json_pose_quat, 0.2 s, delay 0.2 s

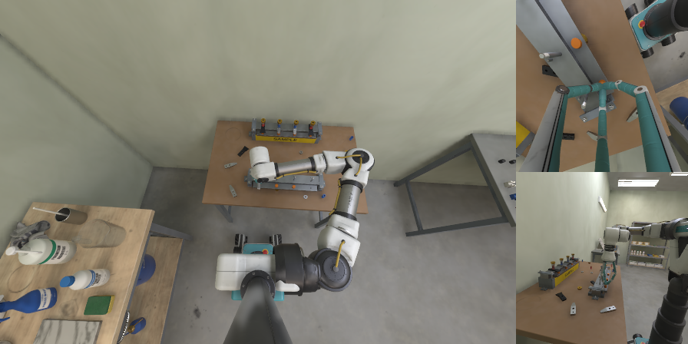R 428 -4 64, 0 0 -100, -46 89 0, 0, tips 0 -4 199, 6 4 199, -5 4 200. Base. Camera 58 -5 1029, 41 1 -91, 2 -100 0
{"arm": {"position": [0.428, -0.004, 0.064], "rotation": [0.000, 0.235, -0.972, 0.002], "gripper": 0.000, "thumb": [0.000, -0.004, 0.199], "index": [0.006, 0.004, 0.199], "middle": [-0.005, 0.004, 0.200]}, "base": [0.000, 0.000, 0.000]}

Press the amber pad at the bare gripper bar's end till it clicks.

{"arm": {"position": [0.428, -0.003, 0.050], "rotation": [-0.001, 0.235, -0.972, 0.002], "thumb": [0.000, 0.001, 0.198], "index": [0.000, 0.000, 0.197], "middle": [0.000, 0.001, 0.198]}}
